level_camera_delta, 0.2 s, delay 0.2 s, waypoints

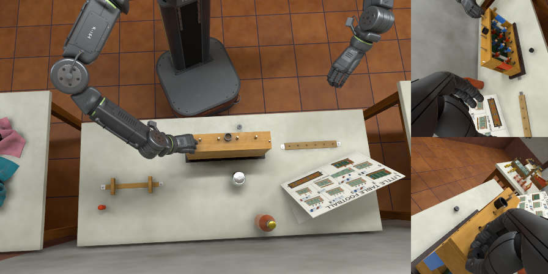R -75 1084 210, 0 100 0, 97 0 25, 12, tips 12 27 104, 17 50 105, 3 52 106, -11 46 102, -23 47 92. L 441 956 415, 21 94 -27, 78 0 62, 50, tips 13 -8 105, 18 -71 105, 3 -71 105, -11 -71 102, -23 -73 92. Base. Camera 1946, 0 98 21, 100 0 0

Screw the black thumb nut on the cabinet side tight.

R500500500500556500489t507541474i499477488m501484492r500500500l500500500 L499500500500500500501t500501500i500500500m501500500l500500500 B500500500
